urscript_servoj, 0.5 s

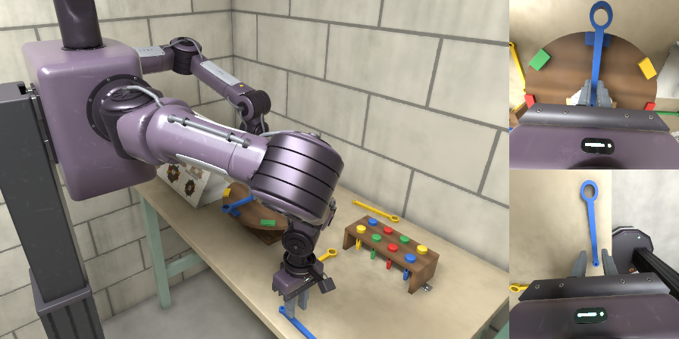R joints 99 73 -142 114 -49 -13 -149, 327 -354 54, 0 0 -100, -100 -6 0, 27. L joints 90 10 -110 88 -70 1 -8, 448 1 136, 0 0 -100, -7 100 0, 11. Torso joints 844. Base. Camera -83 -811 743, 48 74 -47, 83 -55 -1
servoj([1.7314, 1.2790, -2.4715, 1.9867, -0.8514, -0.2324, -2.6056]) # right
rq_move(191) # right
servoj([1.5721, 0.1800, -1.9155, 1.5436, -1.2279, 0.0101, -0.1387]) # left
rq_move(230) # left
set_torso([0.844])
set_base([0.000, 0.000, 0.0000])

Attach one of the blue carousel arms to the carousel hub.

servoj([1.5538, 0.1817, -1.9252, 1.5383, -1.2070, -0.0062, -0.1453]) # left
rq_move(255) # left
set_base([0.000, 0.000, 0.0002])
